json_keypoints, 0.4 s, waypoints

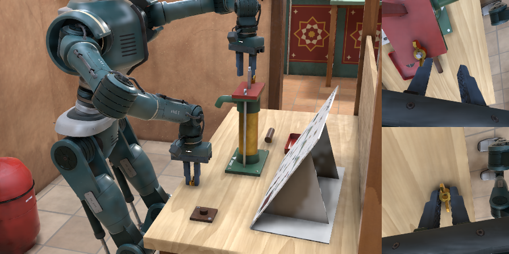R 361 -188 13, 1 1 -100, -100 1 -1, 16. L 464 84 271, 1 0 -100, -85 53 -1, 40. Base. Camera 744 -1389 681, -28 89 -37, 96 29 -3
{"right": {"points": [359.6, -188.7, 132.6, 378.4, -187.7, 12.7, 342.6, -187.4, 12.5]}, "left": {"points": [463.7, 84.9, 391.3, 439.0, 100.3, 271.1, 489.6, 68.6, 271.5]}, "base": [0.0, 0.0, 0.000]}

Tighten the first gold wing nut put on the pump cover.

{"right": {"points": [359.8, -188.6, 132.6, 374.3, -187.5, 12.7, 346.9, -187.3, 12.5]}, "left": {"points": [486.5, 60.4, 390.5, 462.0, 76.0, 270.2, 513.5, 45.4, 270.7]}, "base": [0.0, 0.2, 0.000]}
